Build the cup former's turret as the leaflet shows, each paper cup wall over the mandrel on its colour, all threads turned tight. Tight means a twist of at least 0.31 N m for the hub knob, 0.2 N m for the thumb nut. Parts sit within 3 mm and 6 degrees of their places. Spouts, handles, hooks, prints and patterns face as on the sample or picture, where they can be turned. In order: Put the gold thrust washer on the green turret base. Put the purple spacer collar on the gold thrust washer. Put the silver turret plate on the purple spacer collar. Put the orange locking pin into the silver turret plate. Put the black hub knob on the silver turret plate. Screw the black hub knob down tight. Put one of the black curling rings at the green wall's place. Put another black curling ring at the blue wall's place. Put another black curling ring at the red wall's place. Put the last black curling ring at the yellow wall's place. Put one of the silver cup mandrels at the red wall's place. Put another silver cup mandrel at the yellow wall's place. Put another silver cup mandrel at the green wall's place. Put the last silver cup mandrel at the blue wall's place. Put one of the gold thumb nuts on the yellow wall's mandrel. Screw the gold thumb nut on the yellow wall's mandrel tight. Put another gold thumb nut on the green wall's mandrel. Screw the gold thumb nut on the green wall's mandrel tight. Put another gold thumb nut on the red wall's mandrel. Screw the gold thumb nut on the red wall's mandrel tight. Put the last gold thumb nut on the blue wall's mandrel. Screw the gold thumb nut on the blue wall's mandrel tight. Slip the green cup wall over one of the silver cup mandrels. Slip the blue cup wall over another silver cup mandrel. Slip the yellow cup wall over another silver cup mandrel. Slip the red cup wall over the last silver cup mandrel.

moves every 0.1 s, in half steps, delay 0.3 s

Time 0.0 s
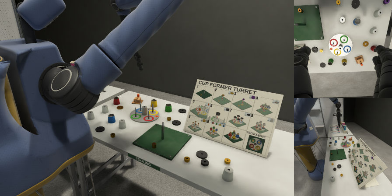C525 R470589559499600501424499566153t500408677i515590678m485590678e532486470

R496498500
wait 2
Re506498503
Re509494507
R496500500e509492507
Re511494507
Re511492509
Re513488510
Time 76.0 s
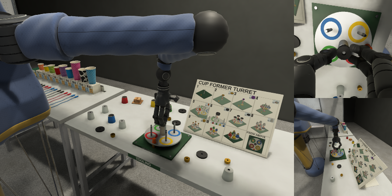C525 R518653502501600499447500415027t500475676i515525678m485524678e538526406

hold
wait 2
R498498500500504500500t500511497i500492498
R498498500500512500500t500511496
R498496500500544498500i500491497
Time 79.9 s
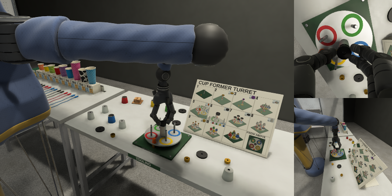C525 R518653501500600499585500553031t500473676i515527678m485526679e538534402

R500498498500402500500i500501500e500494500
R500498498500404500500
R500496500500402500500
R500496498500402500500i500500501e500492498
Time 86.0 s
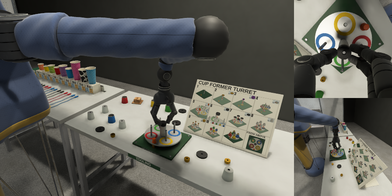C525 R519653501500600500400500492027t500475676i515525678m485524678e538529404

R494496497500598498500
R494498497500598500500e500506496
R494496497500598500500
R494496497498598500500
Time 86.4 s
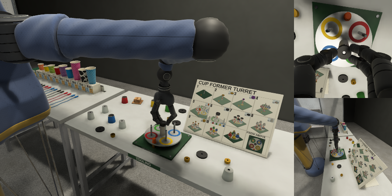C525 R519653501500600500419500559027t500475676i515525678m485524678e538531402

R494498499498598500500
R494498499500598500500e500506500
R494496499500598498500
R494496499500596498500
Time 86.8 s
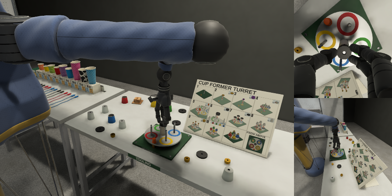C525 R518653501500600500479500598027t500475676i515525679m485525678e538532402

R494498501500598500500e500506500
R494496501500596500500
R494496501500586500500
R496498501500554500500
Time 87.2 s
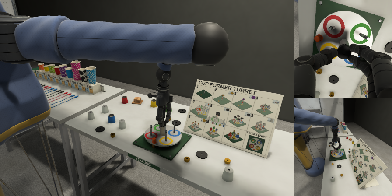C525 R518653501501600500549500587027t500475676i515525678m485524678e538534402

R496496500
R496496500500502500500t500510497i500491497m500493498
Rt500508497i500492497m500494498
Rt500506498i500494498m500495498
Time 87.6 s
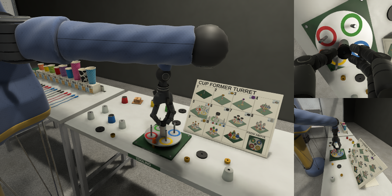C525 R518653501500600500589500546027t500475676i515525678m485524678e538535402

R496496500500498500500t500502500i500498500m500499500
R496496500500494500500t500499500i500501500m500501500
R498494502500488500500t500498500i500502500m500502500
R498494502500474500500t500497500i500503500m500503500
R498494500500444500500t500496500i500504500m500504500e500494500
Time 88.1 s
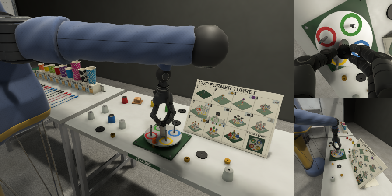C525 R518653501500600500589500546029t500475677i515526679m485525678e538535402

R498494498500418500500t500495500i500505500m500506500
R500496498500406500500i500503500m500503500
R500498498500404500500e500496500
R500496498500404500500i500500499
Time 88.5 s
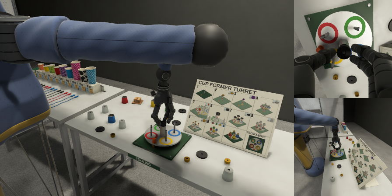C525 R518653501500600500571500571036t500471677i515530679m485529678e538534402

R500496500500402500500
R500496500500402500500e500496500
R500496500500404500500
R500496500500404500500e502490502
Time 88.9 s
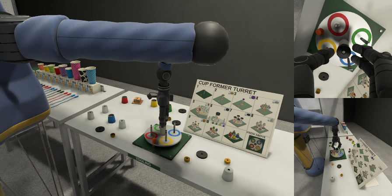C525 R518653501500600500508500600042t500468677i515531678m485531678e538533402

R498498500500404500500
R500496502500404500500
R498496502500404500500
R498496502500402500500e500494504
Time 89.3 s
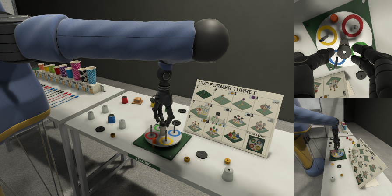C525 R519653501500600500440500580042t500467677i515531678m485531678e538531402

R498498502500404500500
R498496502500402500500e502488502
R496498501500404500500
R496496501500404500500
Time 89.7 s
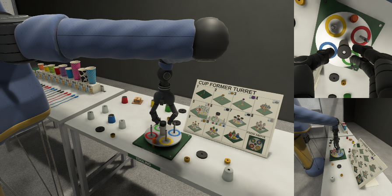C525 R519653501500600500402500522042t500467677i515531678m485531678e538530403

R496498501500402500500
R496496501500404500500e499494506
R496496501500402500500
R496496501500402500500e502492502
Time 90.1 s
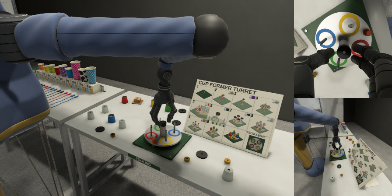C525 R519653502500600500412500453042t500467677i515531678m485531678e538528404

R496496501500404500500
R494500499500406500500
R494500497500404500500e500494496
R494496497500402500500
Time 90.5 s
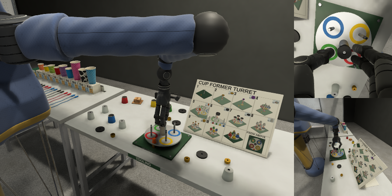C525 R519652502500600499465499406042t500467677i515531678m485531678e538527405

R494496499500402500500
R494498499500404500500e500492498
R496498498500404500500
R496498498500404500500
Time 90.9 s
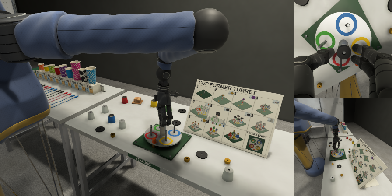C525 R518653502500600499535499406042t500467677i515531678m485531678e538525406

R494498497500404502500
R496498498500404502500e500490498
R496498498500408500500
R496496500500440500500
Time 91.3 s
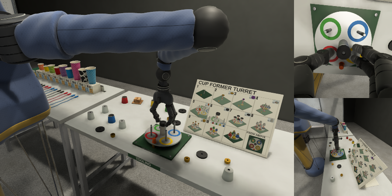C525 R518653502501600500588499452042t500467677i515531678m485531678e538523407

R496496500500474500500
R498496500
hold
Rt500504500i500497500m500497500
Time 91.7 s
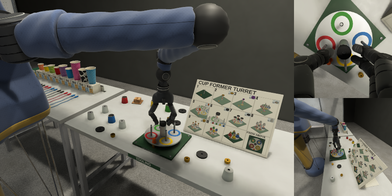C525 R517653501500600500600500504042t500467677i515531678m485531678e538522407

R498496500500502500500t500506500i500496500m500495500
R498496500500504500500t500506500i500496500
R496496500500504500500t500506500i500496500m500495500
R496498500500506498500t500501499i500496500m500495500
R498498500500512498500t500500499i500496500m500495500
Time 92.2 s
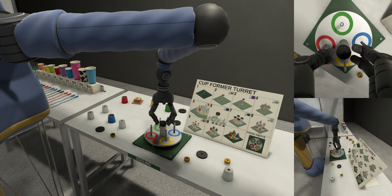C525 R518653501500600500600500504036t500471677i515529678m485529678e538522407

R498496500500522500500i500500501m500501500
R498496502500550500500t500507499i500499500m500498499
R498498502500580500500t500512497i500496498m500495498e500504496
R498498502500596500500t500514496i500492497m500491497
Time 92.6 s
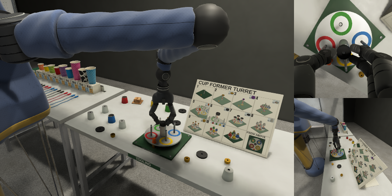C525 R518653501501600500600499499030t500473677i515525678m485525678e538522407

R500496502500598500500
R502496500500598498500m500491497
R502498500500600498500e501506494
R502496500500598498500
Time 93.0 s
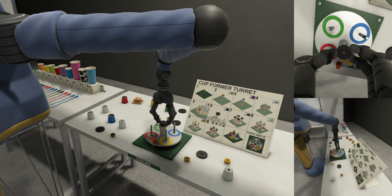C525 R518653502500600500586500450028t500475677i515525678m485525678e538523407

R502496500500598500500
R500496498500598500500
R500496498500598498500
R502496498500596498500e498506498
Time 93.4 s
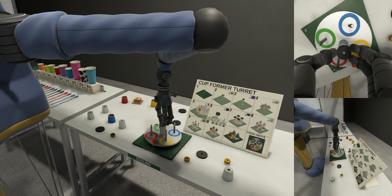C525 R518653502500600500532500405027t500475677i515525677m485525678e538525406

R500496498500596500500
R500496496500598500500
R500496496500598500500e499504494
R499496496498598500500
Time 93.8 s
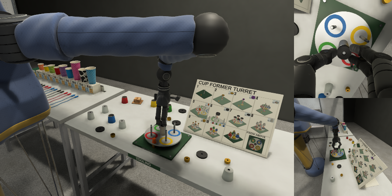C525 R519653502500600500461500408027t500475676i515525677m485525678e538527405

R499496496498596498500
R499498496500596498500
R497496496500598500500e501508492
R497496496500598500500
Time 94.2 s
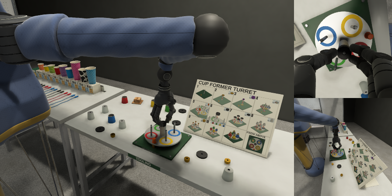C525 R519653502500600500410500457027t500476676i515525678m485525678e538528404

R497498496500598500500
R496496498500598498500e500508496
R494496497500598500500
R494496497500598500500
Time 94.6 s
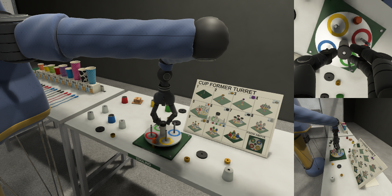C525 R519653501500600500404500527027t500476676i515525678m485525678e538530403

R494496497500598500500e500506498
R494496499500598500500
R494496499500598500500
R494496499500598500500e500506500
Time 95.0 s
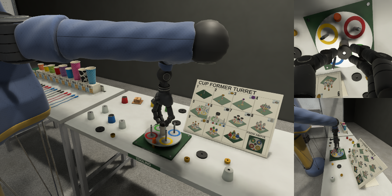C525 R519653501500600500445500584027t500476676i515525678m485525678e538532402

R496498501500598500500
R496496501500600500500
R496496501500598500500
R496496501500598500500e500504502
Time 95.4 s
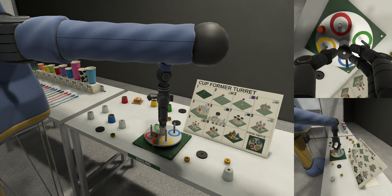C525 R518654501500600500514500599027t500476676i515525678m485525678e538533402

R496496501500588498500
R498496502500556498500
R498496502500522500500
hold
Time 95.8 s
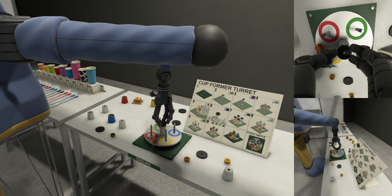C525 R518654501500600500576500565027t500476676i515525677m485525678e538534402

hold
R498496500500496500500t500506498i500496499m500495499
R498496500500492500500t500501500i500499500m500500501
R498494500500486500500t500499500i500502500m500502500
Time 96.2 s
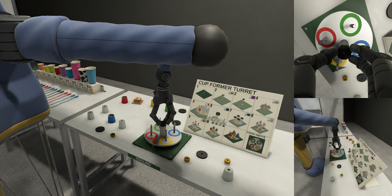C525 R518654501500600500590500544027t500476676i515525677m485525678e538535402

R498494498500476500500t500498500i500503500m500503500
R498494498500448500500t500497500i500504500m500504500
R498494498500420500500t500494500i500505500m500505500e500490498
R498496498500406500500t500494499i500503500m500503500
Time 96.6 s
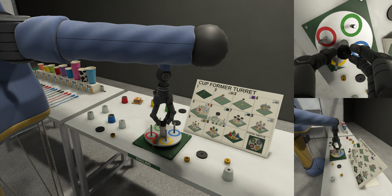C525 R518653501500600500587500549030t500474677i515526678m485526678e538535402

R498496498500402500500t500496500
R498496498500402500500t500499500
R500496498500402500500e500496500
R500498498500402500500
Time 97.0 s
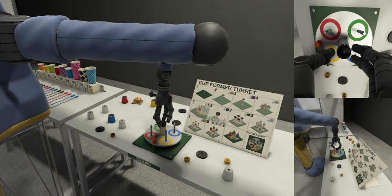C525 R518653501500600500553500585040t500468677i515531678m485531678e538533402

R498498500500402500500e500492500
R498496500500404500500
R500494502500404500500
R500496502500402500500e502494502
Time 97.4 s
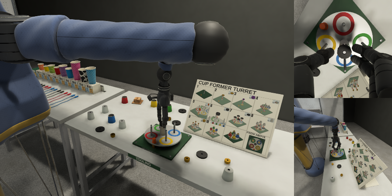C525 R518653501500600500483500599042t500467677i515531678m485531678e538532402

R500498502500404500500
R498498502500404500500
R498496502500402500500e500496504
R498496502500402500500
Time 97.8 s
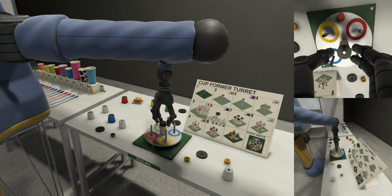C525 R519653501500600500423500563042t500467677i515531678m485531678e538531403

R498496502500404500500e502492500
R496498501500404500500
R496496501500404500500
R496496501500402500500e500496504
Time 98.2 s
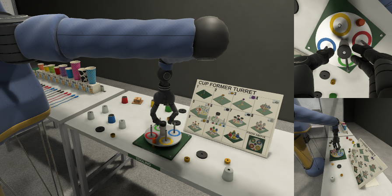C525 R519653501500600500400500497042t500467677i515531678m485531678e538529404

R496496501500402500500
R496496501500404500500e500494504
R494496501500404500500
R494498501500404500500e502492502
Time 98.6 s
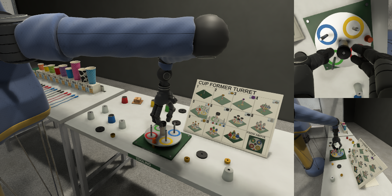C525 R519653502500600499427500432042t500467677i515531678m485531678e538528405

R494498499500404500500
R494500499500404500500
R494502497500402500500e500494496
R496496500500402500500
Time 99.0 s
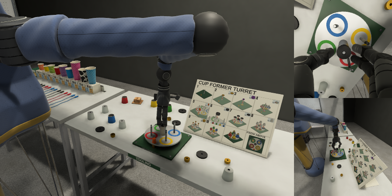C525 R518653502500600499489500401042t500467677i515531678m485531678e538526406

R496496498500402502500
R496496498500402502500e498494498
R496496498500404500500
R494498497500404500500
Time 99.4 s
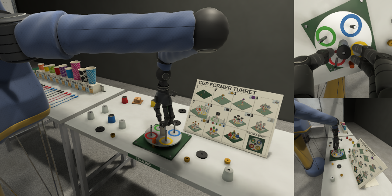C525 R518653502501600500557499418042t500467677i515531678m485531678e538524407

R496496498500404500500e500494502
R498498498500436500500
R498498500500474500500
R496500498
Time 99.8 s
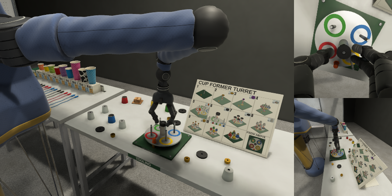C525 R517653502500600500597500476042t500467677i515531678m485531678e538523406

R496496500500500500500
R496496500t500503500i500498500m500497500
Rt500505500i500496500m500495500
R496498500500502500500t500505500i500496500m500495500
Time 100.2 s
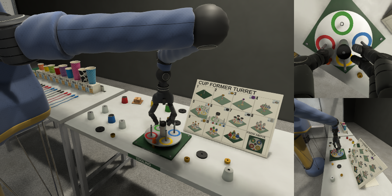C525 R518654501500600500600500505042t500467677i515531678m485531678e538522407

R498496500500504500500t500505500i500496500m500495500
R498496500500506500500t500505500i500496500m500495500
R498496500500512500500t500505500i500496500m500495500
R496498500500522498500t500503499i500499500m500498499
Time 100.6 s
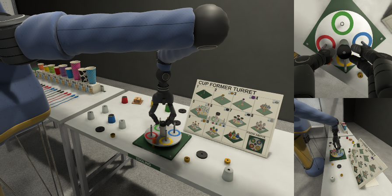C525 R517654501500600500600500504033t500472677i515527678m485526678e538522407

R496498501500548498500t500515494i500490497m500489496
R496498501500576500500t500526488i500481493m500480492e500504500
R498498502500594500500t500531485i500476490m500475490
R500496502500598500500i500477491
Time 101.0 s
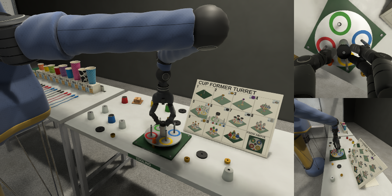C525 R517654501501600500600499491029t500474677i515526678m485525678e538523406

R500496502500598498500
R500496500500598498500e500506496
R500496500500600500500
R500496500500598500500
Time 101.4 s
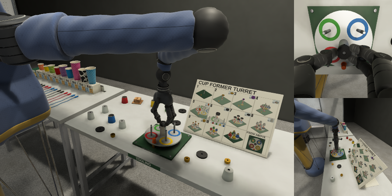C525 R518654502500600500572500431025t500476676i515524677m485523678e538524407

R500494500500598498500
R500496500500598498500e501506492
R500496500500598498500
R500494498500598498500
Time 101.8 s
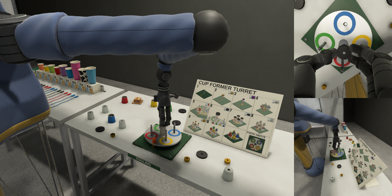C525 R518654502500600499508499400025t500476676i515524677m485523678e538526406

R500496498500598500500e499508492
R500496498500600500500
R499494496500598498500
R499496496500598498500
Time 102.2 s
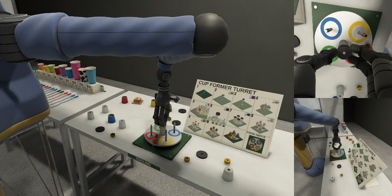C525 R518654502500600499440500420025t500476676i515524677m485523677e538528406

R499496496500596498500e501508492
R497496496500596498500
R496496498500598498500e500506496
R496496498500598500500
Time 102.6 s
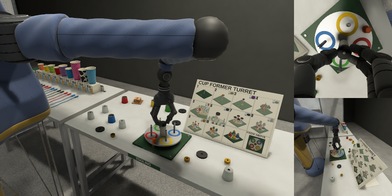C525 R519654502500600500402500480025t500476676i515524677m485523678e538530404

R496496498500598500500
R496496498500600500500e500504496
R494496497500596498500
R494496497500598498500
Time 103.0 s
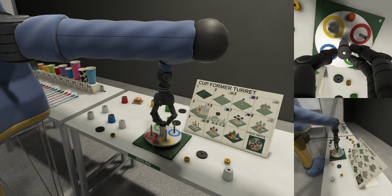C525 R519654501500600500413500550025t500476676i515524677m485523678e538531403

R494496497500598500500
R494496499500598500500e500504500
R494496499498596500500
R494496499500598500500
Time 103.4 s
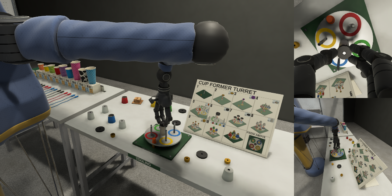C525 R519654501500600500468500595025t500476676i515524677m485523678e538532402

R494496499500598500500
R494496499500598500500e500504502
R494496501500596500500
R496496501500592500500
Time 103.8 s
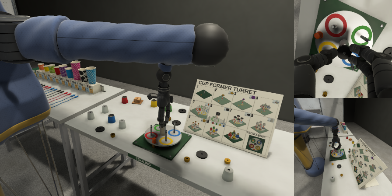C525 R518654501500600500538500592025t500476676i515524677m485523678e538534402

R496496501500558500500
R496496500500522500500
hold
Rt500529487i500476491
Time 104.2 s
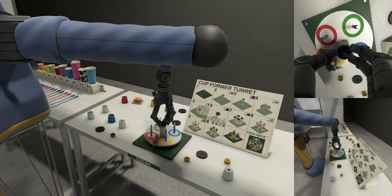C525 R518654501500600500587500549025t500476676i515524677m485523677e537535401

hold
hold
R496494501
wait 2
R496494501500498500500t500517494i500487496m500486496
R496494500500496500500t500502500i500499500m500499500
R496492501500488500500t500499500i500501500m500501500
R498490502500476500500t500498500i500502500m500502500
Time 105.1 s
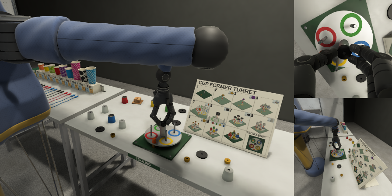C525 R518654501500600500589500546025t500476676i515524677m485523678e537535402

R498492500500448500500t500497499i500503499m500503499e500494500
R498492500500420500500t500495499i500505499m500505499e500492500
R498494498500406500500t500495500i500504500m500506500e500492500
R500496498500402500500
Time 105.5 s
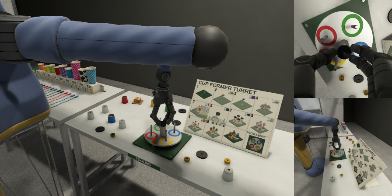C525 R518654501500600500584500554031t500473677i515527678m485526678e537535402

R500498498500402500500i500501501m500502501
R500498498498404500500
R500498498498404500500e500494500
R500496500500402500500
